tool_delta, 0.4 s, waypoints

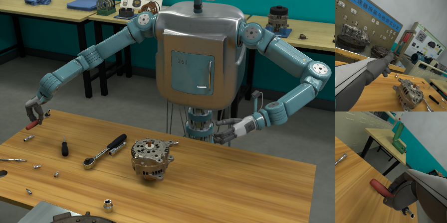R -582 868 1492, 1 100 0, -89 1 46, 13, tips 15 32 124, 20 59 125, 5 60 125. L 159 733 1180, -87 34 35, 37 0 93, 0, tips 64 -96 80, 23 -81 105, 5 -84 111. Base. Camera 958, -1 48 87, 100 1 0

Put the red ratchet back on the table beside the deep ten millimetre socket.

R500500522500500500487t504528489i501482492m500491496 L500500500t499499500i500500500m500500500 B500500500
